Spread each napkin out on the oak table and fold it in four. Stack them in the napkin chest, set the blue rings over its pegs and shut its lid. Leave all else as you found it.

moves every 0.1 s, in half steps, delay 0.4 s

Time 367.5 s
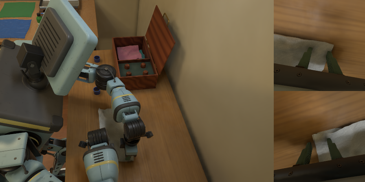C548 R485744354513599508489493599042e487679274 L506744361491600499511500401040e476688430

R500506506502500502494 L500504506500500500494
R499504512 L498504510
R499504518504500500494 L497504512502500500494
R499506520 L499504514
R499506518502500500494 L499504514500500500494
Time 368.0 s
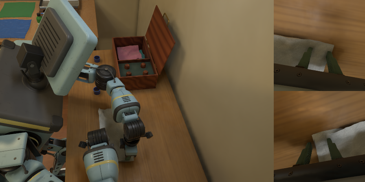C548 R485744354513599508489494599037e487679275 L506744362492600499511499401036e476688431

R499506520 L499504514
R499504516506500500494 L500504510500500502494
hold
R500504506504500500494 L500504500500500500494
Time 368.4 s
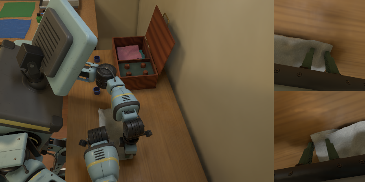C548 R484744356513599507489495599029e489679278 L506744364492600499511500401024e476688434

hold
R502504504502500500494 L500504502500500502496
hold
R500504502502500500495 L500504500502500500497
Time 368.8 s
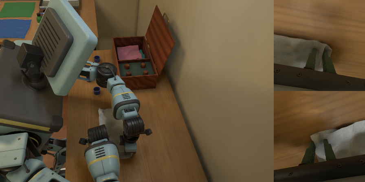C548 R484744358513599508489494599019e490679279 L506744365492600499511500401013e477688435

R500504500
L500506500
hold
R500502500500500500497 L500504500500500502497
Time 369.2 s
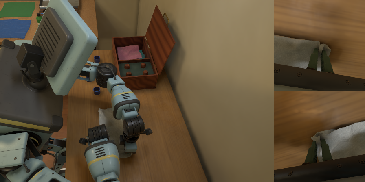C548 R484744359513599509489493599011e490679279 L506744365492600499511500401009e477688434

R500492504500500500497 L500494504498500502504
R500478510498500500497 L500482510498500500504
R499462518496500500497 L499468518e503478524
R497454524496500500497 L497458522498500500504e503474530
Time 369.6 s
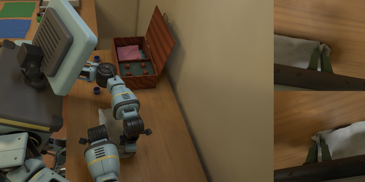C548 R484744359513599509489493599011e490679279 L506744365491600499511500401005e477688434

R495454530496500500497 L497456528496500500500e502478538
R495458532496500500497 L497458528496500500500
R497468528498500500504 L499468524496500500500
R497478520498500500500 L499480518498500500504
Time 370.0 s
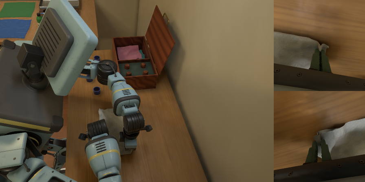C548 R484737362513599507488494599011e492675284 L506738368492600498511499401004e477685439

R500488510
L500498502
L500500500
hold
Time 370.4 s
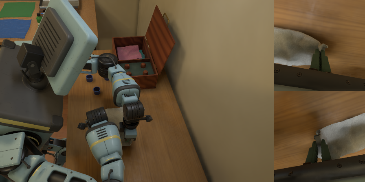C548 R483729368514599505488497599011e495670292 L505730374492600495511496401003e477682446

R500500502 L500498502
R500492508 L500492506498500500500
R497482516498500500500 L499484514
R497474524496500500500e504474534 L497476522498500500500
R497470530496500500500 L497472526496500500500
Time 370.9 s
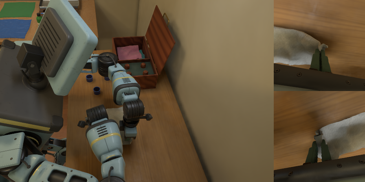C548 R483729369513599505488497599011e495670292 L505730374492600495511496401003e477682447

R494470534496500500500 L497472530496500500500
R494470538496500498500 L496472534496500500500e494484538
R494472540496500498500 L496474536496500500500
R494474542496500500500 L496474538494500500500
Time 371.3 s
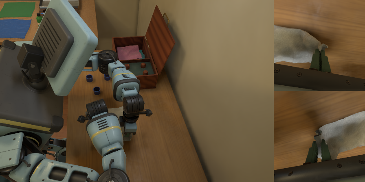C548 R482724374514599503488499599011e496665299 L504725378492599493511494401003e477680452

R494480544494500500500 L496480540494500500500
R494486544 L498486540496500500500
R492496546496500500500 L496496540496500500500
R492506546494500500500 L496506540494500500500
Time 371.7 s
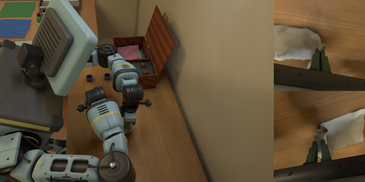C548 R481718382514599499488502599011e497660310 L504719386493599489511490401003e476678461

R494514546494500498500 L496514542494500500500
R494518546496500498500 L496516542494500500500
R492520544496500500500 L496518538494500500500e480510545
R492524542496500500500 L498522536496500500500
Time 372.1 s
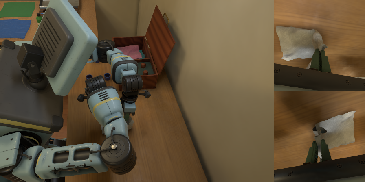C548 R480716392515599495489507599011e497659323 L503718395493599485511486402003e473679471

R494528540496500500500 L498526536496500500500
R494532538496500500500 L498530534496500498500
R492534538496500500500e490512546 L499530532496500498500
R492534534496500500500 L497532530496498500500
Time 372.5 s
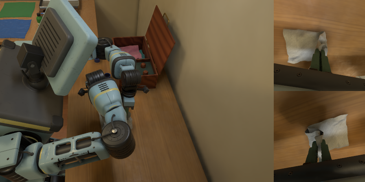C548 R478722403516598491489511599011e496661336 L502723405493598481511482402003e469682480

R493536532 L499534528496500500500
R493538530498498500500 L501536526496500498500
R495536526498498500500 L501534522
R495536522498500500500 L499532518498500498500
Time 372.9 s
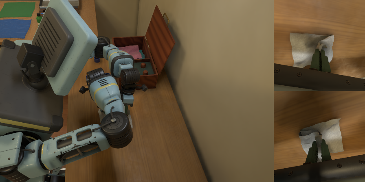C548 R477729411516598487489515598011e494664346 L501730412494597478511479403003e464687488

R495530516 L501528514
R496522510 L502522510498500500500
R496512506 L502512504
hold
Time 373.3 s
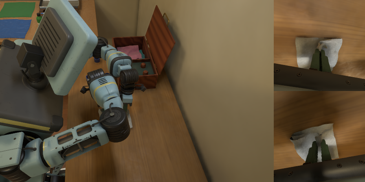C548 R477736416517598486489516598011e492669353 L500736416494597476511477403003e460692492

L504500498500498498500
hold
hold
R498500498498500502521 L504498500500500498540
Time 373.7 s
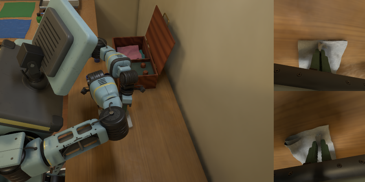C548 R477739418517598485489517598011e492670355 L500739418494597475510476403003e459693494

L504498500500500498540
L504498498500500500540
L502500498500500500528
hold
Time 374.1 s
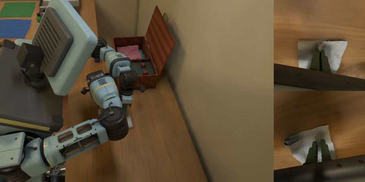C548 R477739418516597485490517598012e492671355 L500739418494597475511476403004e459693494

hold
R500500500502500500500
R500498498506498500500 L500496494506498502500
R500498496512498503500 L503494488516498503500
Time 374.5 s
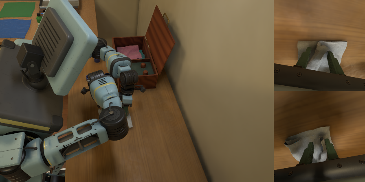C548 R476739418516598485489517598032e492671355 L501739418495597475511476404046e459693493

R502498496516498505500 L503494488522498503500
R502500498520498505500 L502498492526498503500
R500504502522496505500 L500506498530496505500
R498508502522496507500 L498512504530496505500e526480459
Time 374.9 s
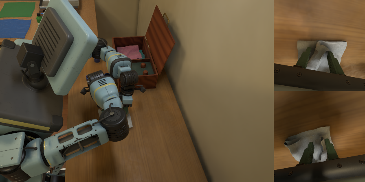C548 R476739417515598489488512599032e493671352 L501739417494598480512481402046e462692491

R498508506516498505500 L498512510522498503500
R498506510510500502500 L497506518512500503500
R495504518 L493504530
R495504522 L492504540
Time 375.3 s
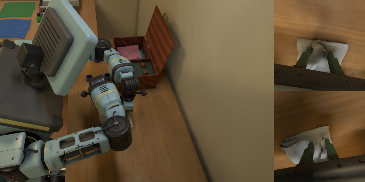C548 R476740417511599505486496599032e496673344 L501740416490600501515503401046e468688481

R493504526 L490504540
R493506526 L490504538
R495506524 L492506538
R495504522 L492504534
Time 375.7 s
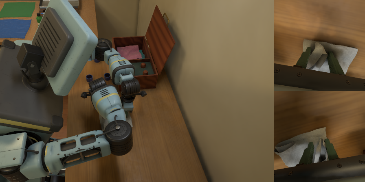C548 R475741421510599510486492599032e496675344 L500741423489599507515508401046e466687484

R497494514 L495494526
R498482508 L495482516
R500472504 L498472508
R500466500 L500466502e502476500
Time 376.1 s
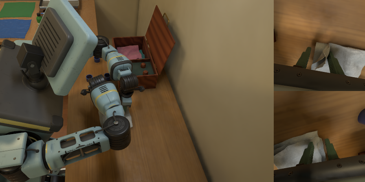C548 R474742426510599510486492599032e494676350 L498742430489599506515508401046e462688491

R502464494 L500464500
R502468490 L500468498
R505472486 L502474494
R505474484 L502476492
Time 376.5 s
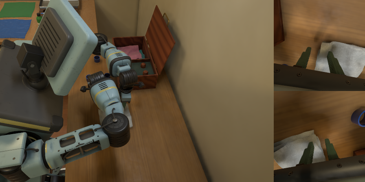C548 R474736427510599510486492599032e494673350 L497736432489599506515508401046e461685493

R503482484 L502482492
R503486488e503482486 L502486492
R502492494e500488494
hold
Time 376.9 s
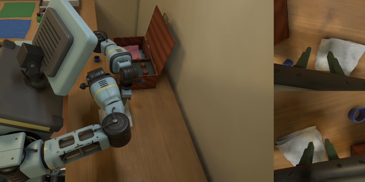C548 R475730424510599510486492599032e495670347 L498730431489599506515508401046e462682492

L500500500
hold
R498500496 L500500500500500500491
R499496478498500502500 L500498498
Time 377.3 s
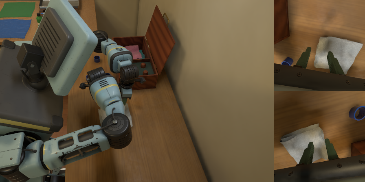C548 R475728423510599510486492599032e495668345 L498728430489599506515508401046e462681491

R500492456496500506500 L500496494
R501488436494500508500 L503496488
R501484424492500508500 L505496484
R504482414490498510500 L503496480
R506484410489498512500 L503496478500500498500
